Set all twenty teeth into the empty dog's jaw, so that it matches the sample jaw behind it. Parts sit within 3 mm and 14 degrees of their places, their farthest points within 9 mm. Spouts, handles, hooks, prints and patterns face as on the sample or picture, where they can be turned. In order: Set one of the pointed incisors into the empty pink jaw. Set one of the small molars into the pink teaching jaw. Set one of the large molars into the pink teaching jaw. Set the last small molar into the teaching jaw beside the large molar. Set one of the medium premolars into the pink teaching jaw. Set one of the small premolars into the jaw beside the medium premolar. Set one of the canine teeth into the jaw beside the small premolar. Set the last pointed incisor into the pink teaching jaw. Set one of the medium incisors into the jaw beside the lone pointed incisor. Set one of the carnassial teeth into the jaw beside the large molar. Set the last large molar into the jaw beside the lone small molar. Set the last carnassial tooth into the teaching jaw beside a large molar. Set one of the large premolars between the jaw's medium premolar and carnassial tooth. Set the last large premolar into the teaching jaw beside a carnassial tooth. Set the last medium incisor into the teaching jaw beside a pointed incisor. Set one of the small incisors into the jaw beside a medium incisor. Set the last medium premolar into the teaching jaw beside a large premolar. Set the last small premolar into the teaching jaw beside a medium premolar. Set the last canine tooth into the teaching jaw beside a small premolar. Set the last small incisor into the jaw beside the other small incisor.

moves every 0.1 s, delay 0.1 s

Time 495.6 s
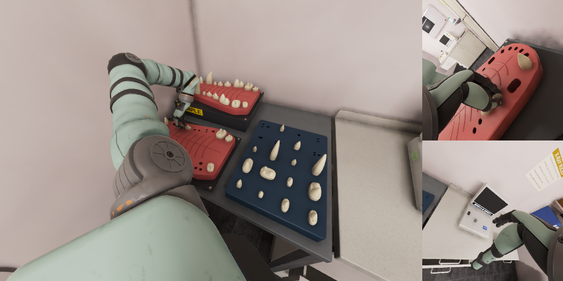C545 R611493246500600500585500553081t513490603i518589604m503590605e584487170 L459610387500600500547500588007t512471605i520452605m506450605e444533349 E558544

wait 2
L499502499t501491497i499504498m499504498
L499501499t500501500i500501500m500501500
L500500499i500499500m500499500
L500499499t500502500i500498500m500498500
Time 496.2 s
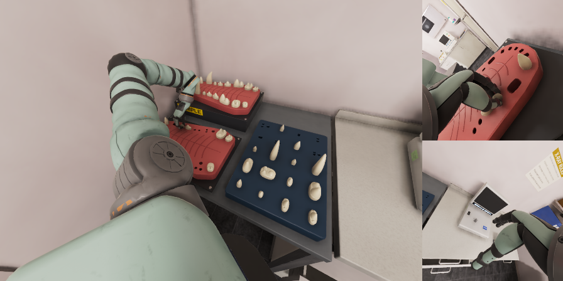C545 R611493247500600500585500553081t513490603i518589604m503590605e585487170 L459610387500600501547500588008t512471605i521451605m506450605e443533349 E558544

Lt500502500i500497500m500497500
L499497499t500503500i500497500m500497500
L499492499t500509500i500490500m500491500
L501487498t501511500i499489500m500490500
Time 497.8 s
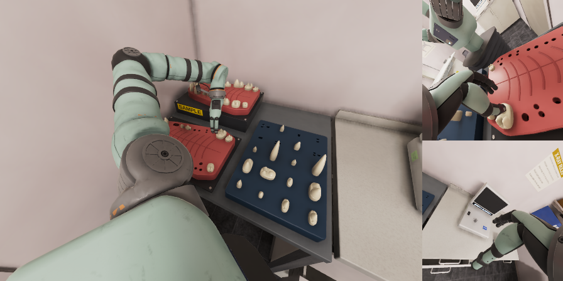C545 R611493246500600500585500553081t513490603i518589604m503590605e585487169 L501598365499600500497500600033t513484605i520438605m506438605e448531350 E558544

L548495474500483499500
L548494474500482499500
L548494474500482499500
L548494474500482498500
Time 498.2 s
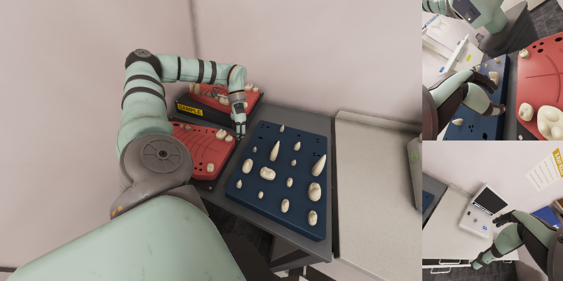C545 R611493247500600500585500553081t513490603i518589604m503590605e585487169 L523596354499600500471499596033t513484605i520438605m506438605e454533353 E558544

L548494473500483498500
L548494473500483499500
L548494474500482499500
L548494474500482499500
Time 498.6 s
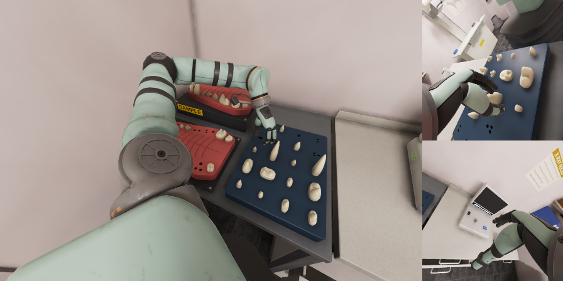C545 R611493246500600500585500553081t513490603i518589604m503590605e585487169 L544594344499600501448499585033t513484605i520438605m506438605e464536356 E558544

L548495473500483499500e533503502
L548495473500483498500e537501501
L548496474500483498500e538499498
L547499474500483499500e541501495
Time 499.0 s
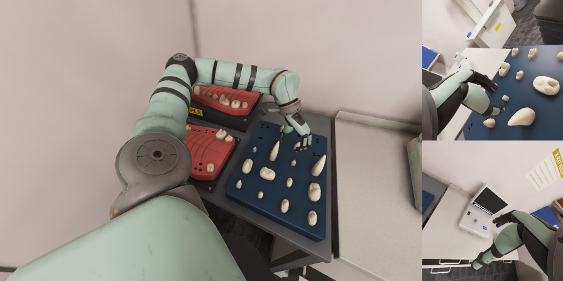C545 R611493246500600500585500553081t513490603i518589604m503590605e584487169 L565592333499600500427499569033t513484605i520438605m506438605e479538357 E558544

L544503476500484499500
L538510478500486499500
L523521487500491499500
L508529495
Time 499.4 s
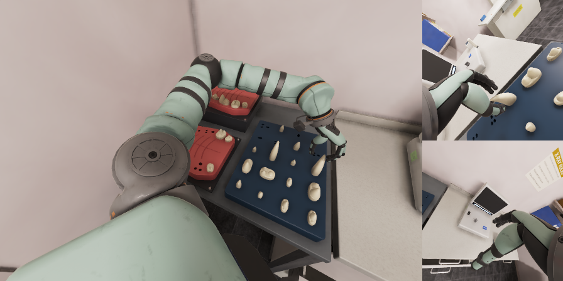C545 R610494246500600500585500553081t513490603i518589604m503590605e584487169 L584595323499600500413499550033t513484605i520438605m506438605e496539354 E558544

L500528499
L498523500
L499517500501500499500
L499511499
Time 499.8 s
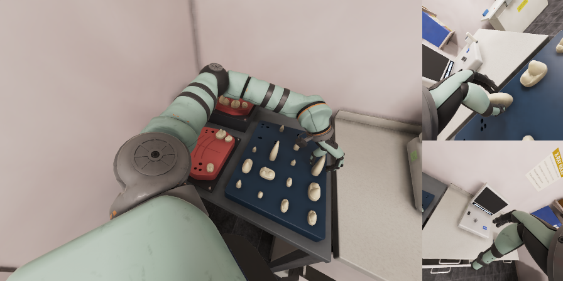C545 R610493246500600500585500553081t513490603i518589604m503590605e584487169 L586607322499600500412499547033t513484605i520438605m506438605e499545354 E558544

L499505499
hold
R499499499
hold
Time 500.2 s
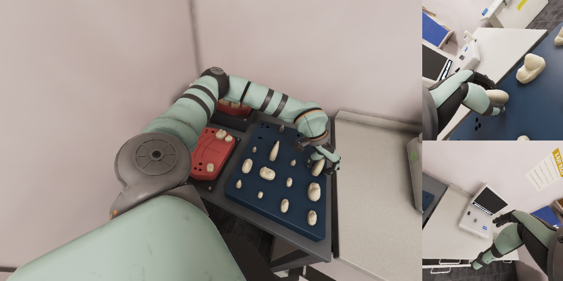C545 R610494246500600500585500553081t513490603i518589604m503590605e584487169 L586610322500600500412500547033t513484605i520438605m506438605e499547354 E558544

Lt500496500i500503500m499503500
L499500499t500494500i500506500m499505500
L500501499t500494500m500505500
Lt500494500i500506500m500505500
L499499499t500495500i500506500m500505500
